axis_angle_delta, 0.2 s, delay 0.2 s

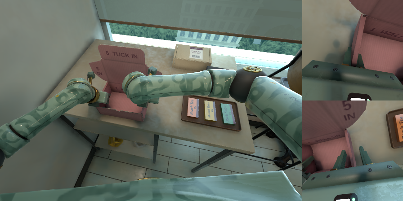R 455 -12 107, 45 -12 -89, -27 -96 0, 40. L 521 198 30, 45 -13 -88, -27 -96 1, 9. Base. Camera 113 -4 582, 57 -4 -82, -7 -100 0

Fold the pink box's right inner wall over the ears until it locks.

right position: -1.6 -9.4 1.7; rotation: 0.25 0.97 -0.05 7.7; gripper: 5.7
left position: -0.5 -0.6 0.6; rotation: -0.07 0.01 1.00 6.0; gripper: 0.5
base: 0.0 0.0 0.0
